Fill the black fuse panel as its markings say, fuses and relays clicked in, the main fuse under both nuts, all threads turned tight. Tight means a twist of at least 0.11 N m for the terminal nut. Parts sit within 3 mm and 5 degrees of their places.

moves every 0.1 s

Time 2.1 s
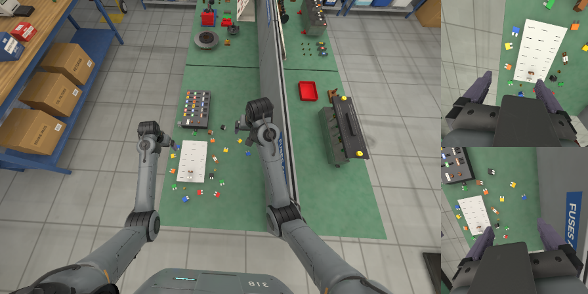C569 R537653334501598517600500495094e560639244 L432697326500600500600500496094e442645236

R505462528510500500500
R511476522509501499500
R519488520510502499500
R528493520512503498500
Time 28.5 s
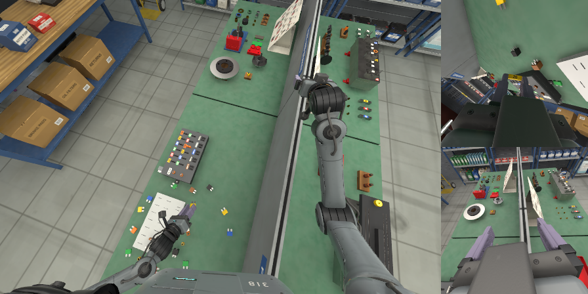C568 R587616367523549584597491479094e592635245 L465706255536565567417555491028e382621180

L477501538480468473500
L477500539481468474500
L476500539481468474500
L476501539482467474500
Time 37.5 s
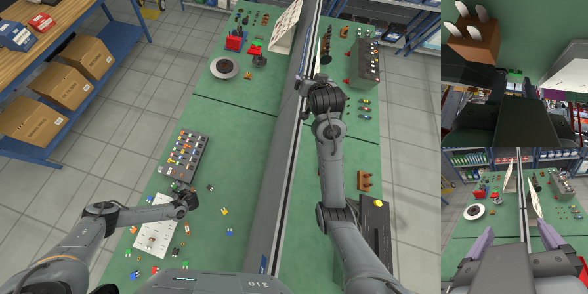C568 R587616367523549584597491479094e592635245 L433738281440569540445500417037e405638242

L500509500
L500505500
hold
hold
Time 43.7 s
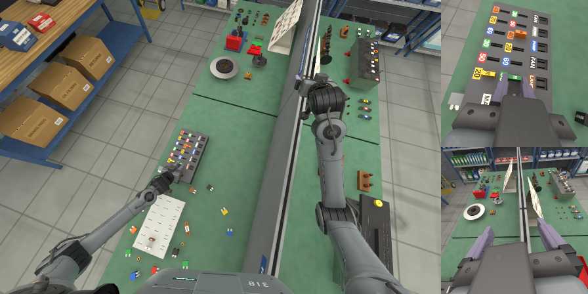C568 R587616367523549584597491479094e592635245 L441728312522572566595500468028e390635213

hold
hold
L500499500500500500510
L500499500500500500508
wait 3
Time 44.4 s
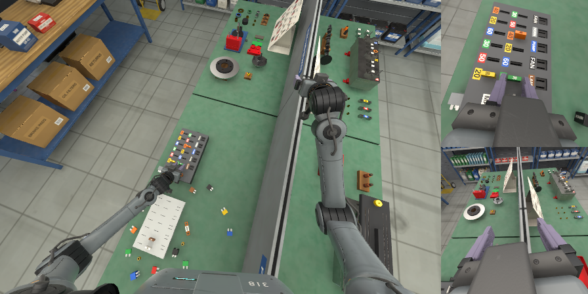C568 R587616367523549584597491479094e592635245 L441727312522572566595500469036e390635213

hold
L500497499
L500492499
L499484497500501501500e488491499
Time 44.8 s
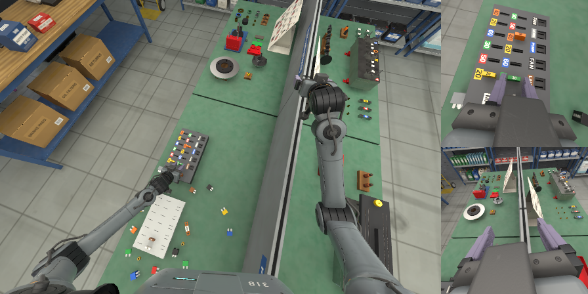C568 R588616367523549584597491479094e592635245 L441725311522572566595500468036e389634213

L498475494501504503500
L493476483502512508500
L488486468503521515500
L484496455505529519500
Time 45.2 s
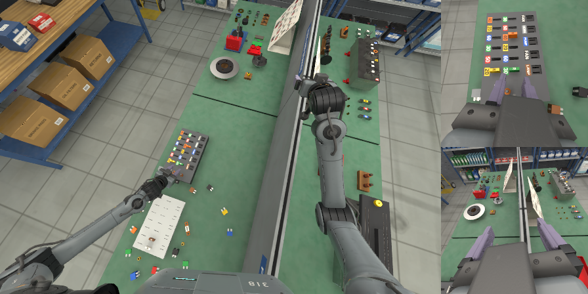C568 R587616367523549584597491479094e592635244 L437717301525574563584517448036e378625210

L482500447508535522500
L480501444509538523500
L481501443510538522500
L481500444511538521500
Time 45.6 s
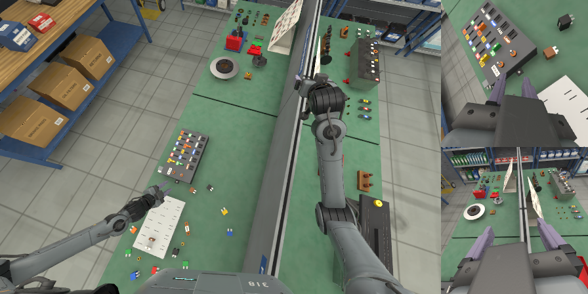C568 R587616367523549584597491479094e592635245 L430717279532575557540544420036e366609207

L480501443512539521500
L480501444513539520500
L480501444514539519500
L480500444515539519500
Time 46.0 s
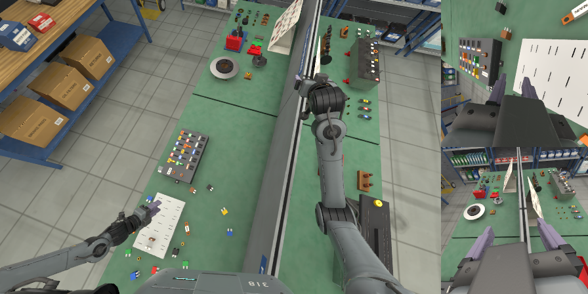C568 R587616367523549584597491479094e592635245 L420717251542576549468563429036e360597206

L480500443516539518500
L480501443517539516500
L480501443518539515500
L480500444519539515500
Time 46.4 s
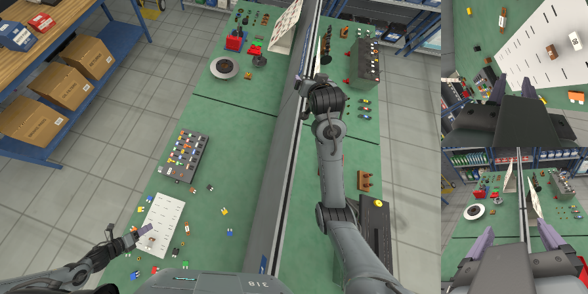C568 R587616367523549584597491479094e592635245 L412717226550576541424561480036e358591205

L481500444520539514500
L480500444521539513500
L480500443522539512500
L481501443522538511500
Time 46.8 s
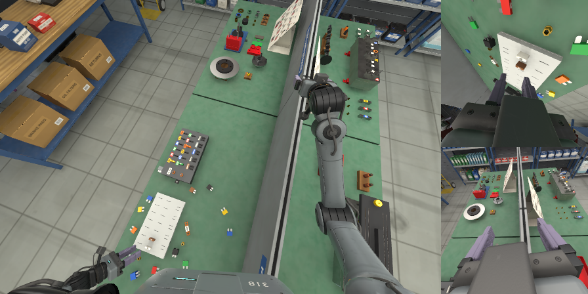C568 R587616367523549584597491479094e592635245 L403717201558574533421541546036e358591201

L481503443523538509500
L481511445523536508500
L482522448523533507500
L486528459519527505500
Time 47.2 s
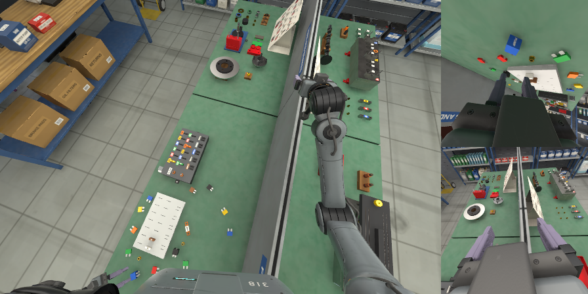C568 R587616367523549584597491479094e592635245 L395723177565571526454509588036e364601191

L491528474513518504500
L494523488507509503500
L498514495502503501500
L499506499
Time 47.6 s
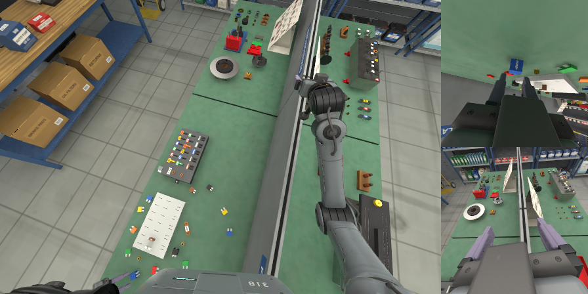C568 R588616367523549584597491479094e592635245 L393731172567570524466500594036e373612183

L499503501500500501500
hold
hold
hold
hold
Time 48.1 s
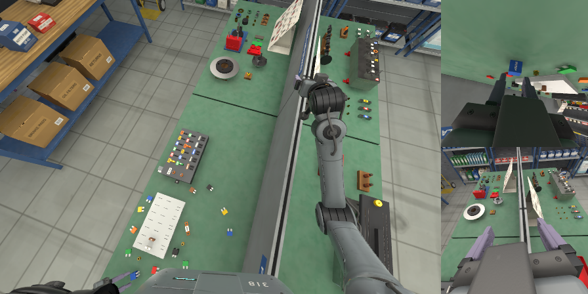C568 R587616367523549584597491479094e592635244 L393732172566571524466500594036e374613183

L500502500
L501504500
L502510499
L501516500
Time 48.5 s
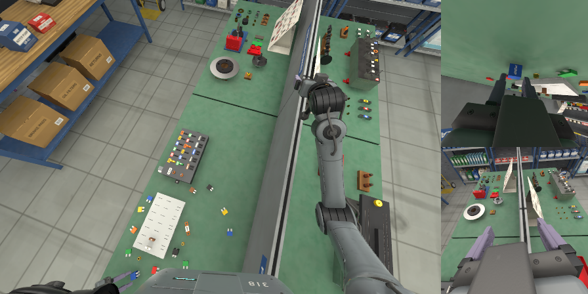C568 R587616367523549584597491479094e592635244 L393735172566571524466500594036e376615182

L501518500
L500515500
L500509499
L500504500
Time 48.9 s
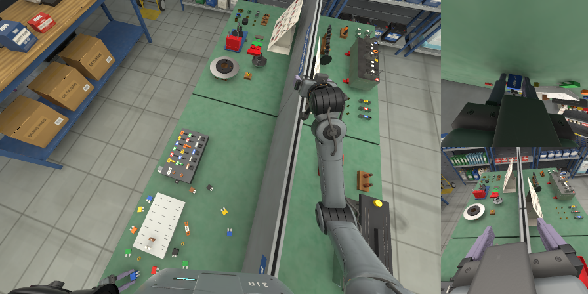C568 R588616367523549584597491479094e592635245 L394740172566571524466500594036e383622180

hold
hold
L499501500500500500464
hold
hold
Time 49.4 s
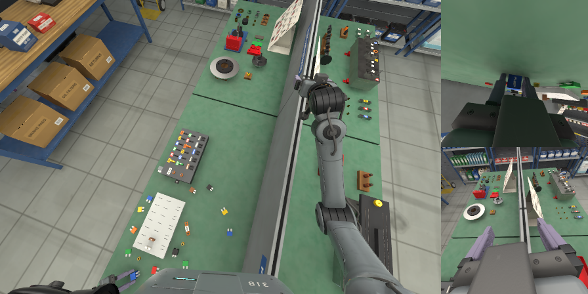C568 R587616367523549584597491479094e592635244 L394740172567570524466500594036e384622179

hold
hold
hold
hold
L500497501
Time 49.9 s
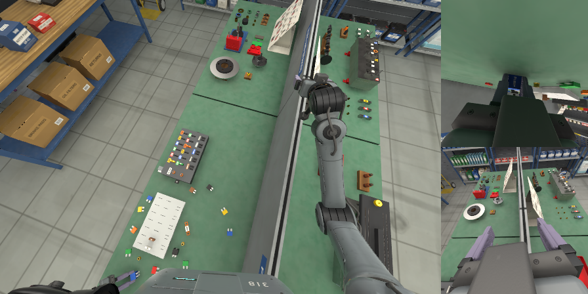C568 R587616367523549584597491479094e592635245 L394740171567570524466500594027e384622179

L500490501
L499474501
L499459500
L499450501499499500500
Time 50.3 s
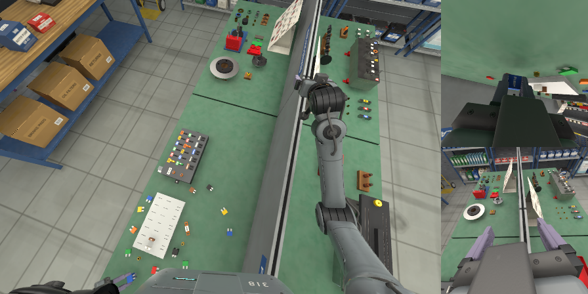C568 R587616367523549584597491479094e592635245 L393730172566571524466500594027e372611185

L503452505498496499500
L509466518494490497500
L516481531488483495500
L521493546483475494500
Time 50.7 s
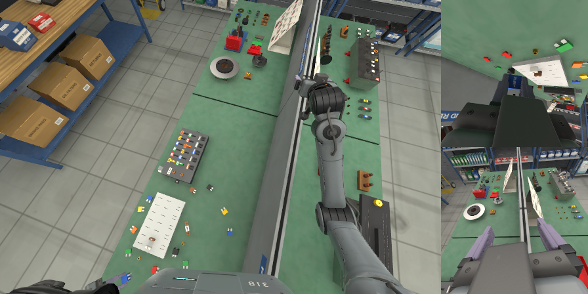C568 R587616367523549584597491479094e592635245 L397715179564572527452510587027e361596195

L525498554480470493500
L527500558479467492500
L527500559479466491500
L527500559479466490500
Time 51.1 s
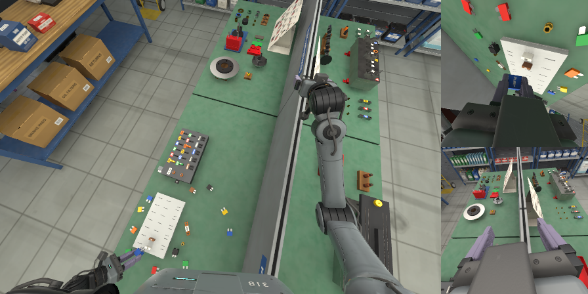C568 R587616367523549584597491479094e592635244 L407714201559574533424537554027e358590203

L527501559480466490500
L526500559481466489500
L527500559482465488500
L527500559483465487500
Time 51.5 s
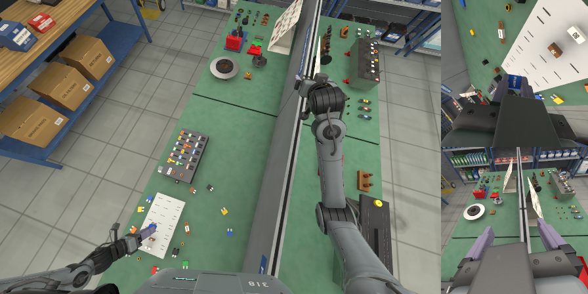C568 R587616367523549584597491479094e592635244 L420715230551576541420560489027e358591206

L527500559483465486500
L526500559484465486500
L526499559485465485500e509522508
L527499558486465484500
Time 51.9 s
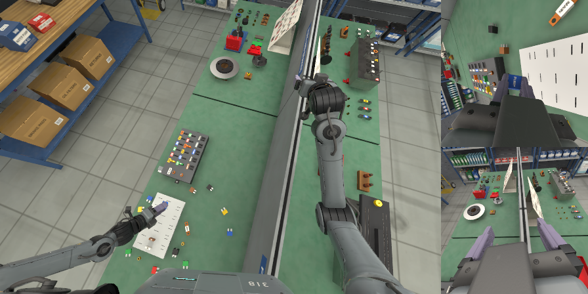C568 R588616367523549584597491479094e592634244 L432715257544576548455565439027e361599209

L527500559486465483500
L527500558487465483500
L526499558488465482500
L526499558489465481500
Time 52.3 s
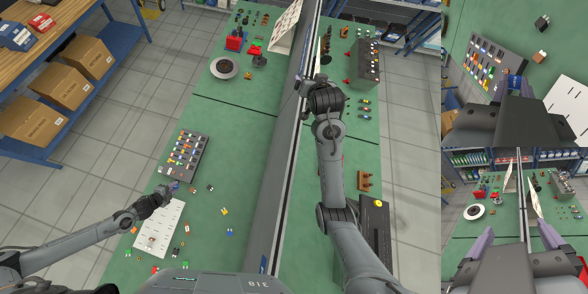C568 R588616367523549584597491479094e592635244 L443715283537575555511555417027e369613212

L526500559490465480500
L527500559490466480500
L527499559491466479500
L526498558492466478500
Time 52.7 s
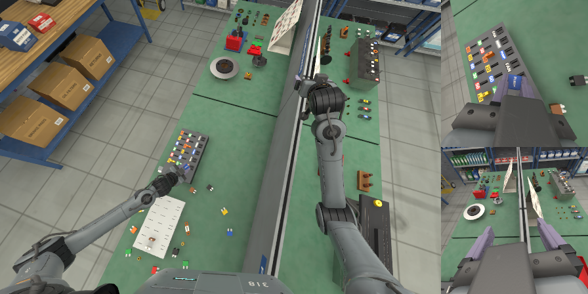C568 R587616367523549584597491479094e592635244 L455715309529573561566531431027e384631218

L526500555493468479500
L522504548495473482500
L517509538497478485500
L509516521498487491500
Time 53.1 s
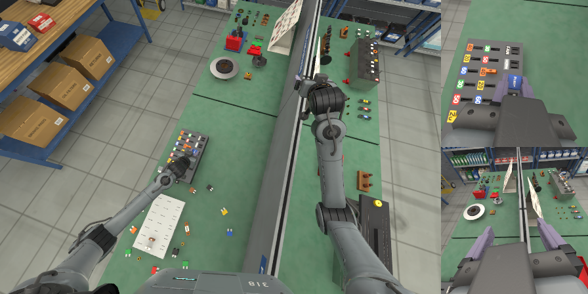C568 R588616367523549584597491479094e592635244 L464717330523571566593503464027e405642225

L504519508500495496500
L500514502
L499508500500500500500
hold
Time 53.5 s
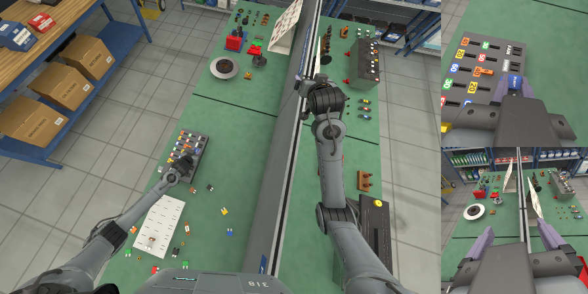C568 R588616367523549584597491479094e592635244 L465723333522571567595500469027e410644227

L500501499
hold
hold
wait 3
L500501500
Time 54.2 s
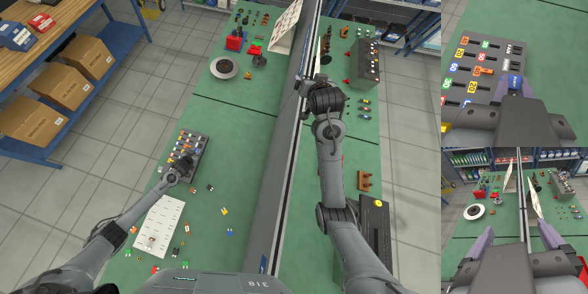C568 R587616367523549584597491479094e592635244 L465723332522571567595500469027e410644227

L500503500
L500505500
L499508500
L499509500e501501504
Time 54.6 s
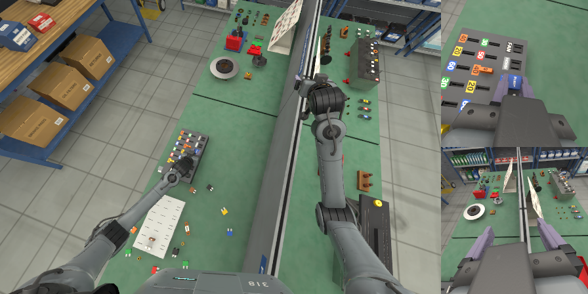C568 R587616367523549584597491479094e592635244 L465726332522571567595500469027e411644227

L500509499e501501504
L499511498
L499513498
L499516497
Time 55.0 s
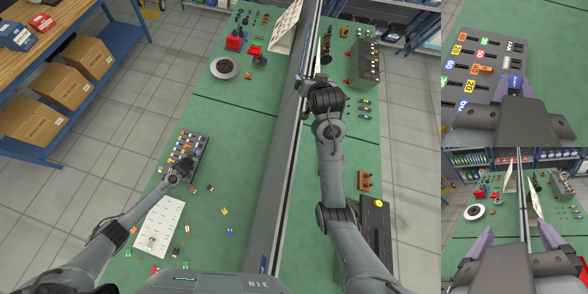C568 R587616367523549584597491479094e592635245 L465727332523570568595499469027e411644227

L499518497
L499519496
L499517496
L499514497
L499512497
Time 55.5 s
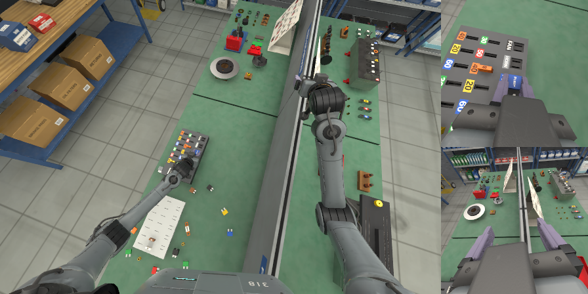C568 R587616367523549584597491479094e592635244 L465727332523569569595500469027e412645227

L500506499
L500501500
L500500500
L500499500
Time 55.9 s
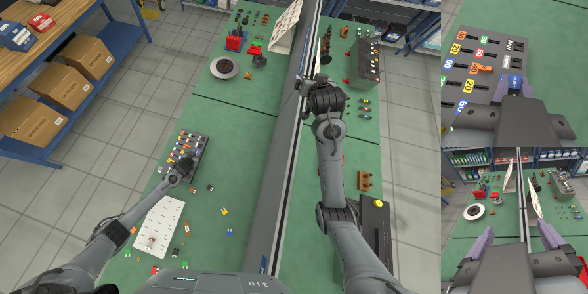C568 R587616367523549584597491479094e592635245 L465727332522570568595500469027e412644228

hold
hold
L500499500500500500510
hold
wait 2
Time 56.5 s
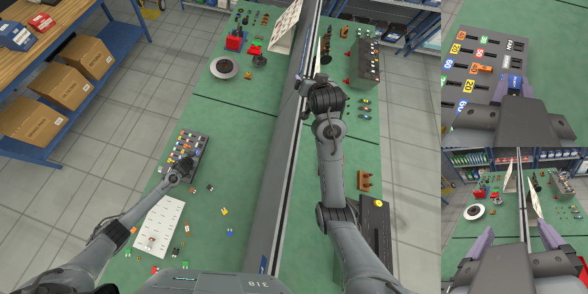C568 R587616367523549584597491479094e592635245 L465727332522570567595500469027e412644228

hold
hold
L500498500
L500492500
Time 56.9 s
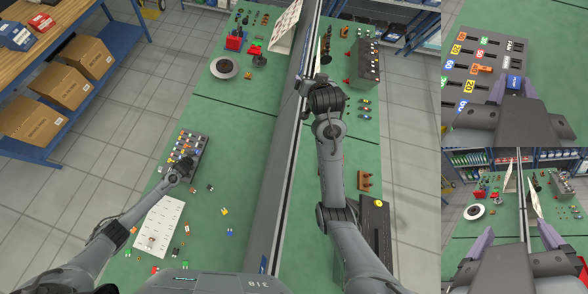C568 R588616367523549584597491479094e592635245 L465726332522570567595500469037e411644228

L499483497499499500500
L497474492498499498500
L493477479495497493500
L488488463491494488500
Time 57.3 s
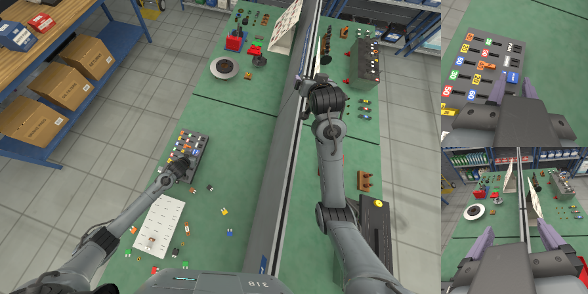C568 R587616367523549584597491479094e592635245 L463717326525573564596491473037e405643222

L484498449487491484500e475491463
L482501441485489482500e473487459
L480501438484489482500e474483458
L480502437483489482500e475480460
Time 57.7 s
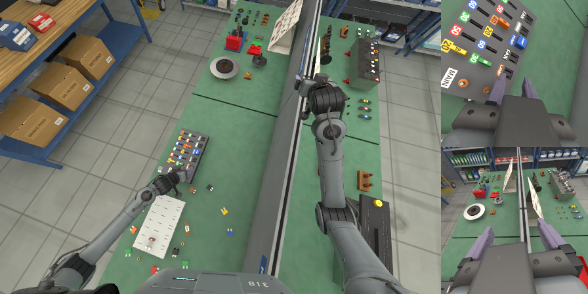C568 R587616367523549584597491479094e592635245 L455717300535578552592462493037e394637204

L480502437482488482500e476477463
L480501437482488483500
L480501437482488484500
L480501438481488484500
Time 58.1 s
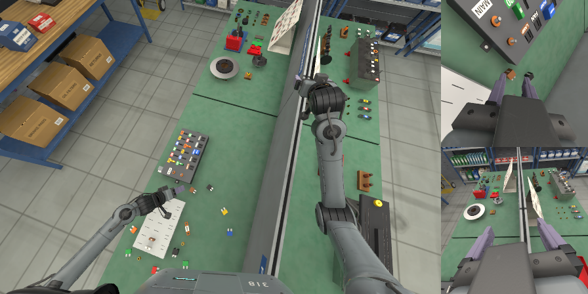C568 R587616367523549584597491479094e592635245 L448717275546580540581444519037e384627188

L481501437480488485500
L481500438479488486500
L480500437479488487500
L480500437479488488500
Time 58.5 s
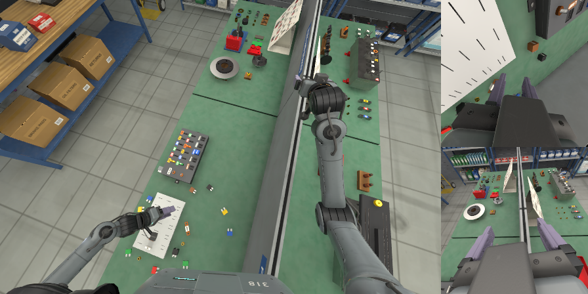C568 R587616367523549584597491479094e592635244 L439717248557578525561439551037e378614177

L480500437478488488500
L480500438478489489500
L479500438478490490500e492479492
L480499437477490490500e493483495
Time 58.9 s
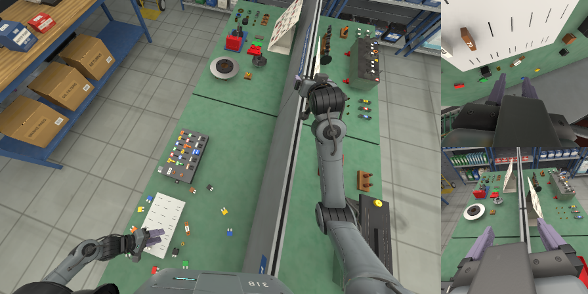C568 R587616367523549584597491479094e592635245 L429717216568572508538455581037e374604171

L480500437476489491500e495488496
L480502437476490492500
L481510439476491492500
L482521444477492493500
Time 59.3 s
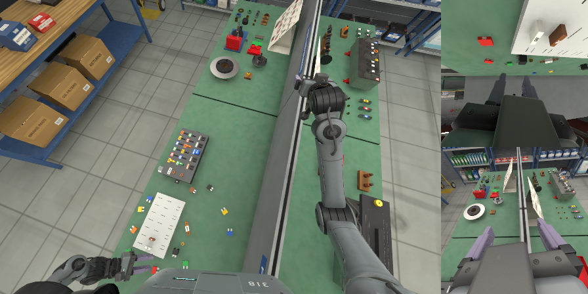C568 R587616367523549584597491479094e592635245 L421718192576565496521481596037e373602171

L486528455482494495500
L490529470488496497500
L495523484493499499500
L499514495
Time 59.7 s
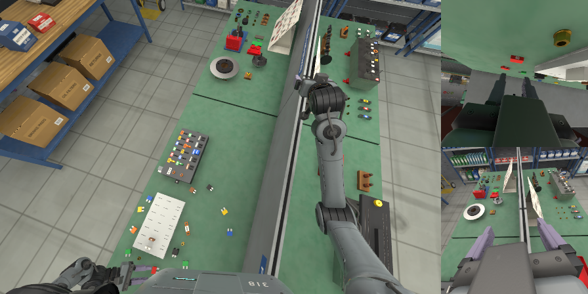C568 R588616367523549584597491479094e592635245 L417730177580559489514500599037e378615178

L500507499
hold
hold
hold
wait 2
